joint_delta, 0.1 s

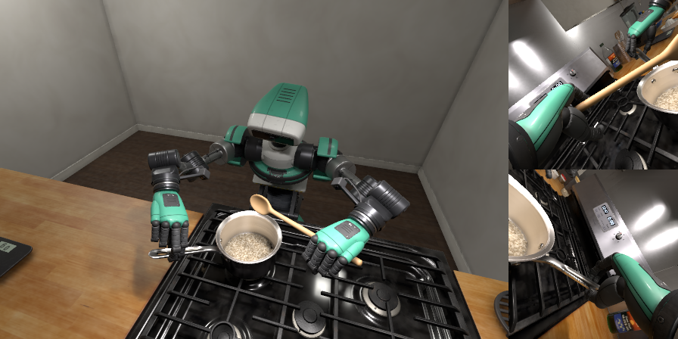R joints 119 16 -41 50 62 -70 -29, 804 -120 144, 49 0 -87, 61 71 34, 17, tips 15 30 124, 23 61 125, 7 62 125, -9 40 61, -21 40 55. L joints 121 30 -48 51 90 -67 -22, 777 180 163, 37 -33 -87, -67 56 -49, 8, tips 15 -18 124, 21 -42 64, 5 -40 64, -9 -38 59, -21 -37 55. Torso joints 64. Camera 1096 149 627, -79 -22 -58, -27 96 1

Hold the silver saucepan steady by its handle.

R500500500500500499500485t500506499i499496499m500498499r500500498l500500498 L499499500500500501500501t500500500i500501497m500500501r499500499l499500500
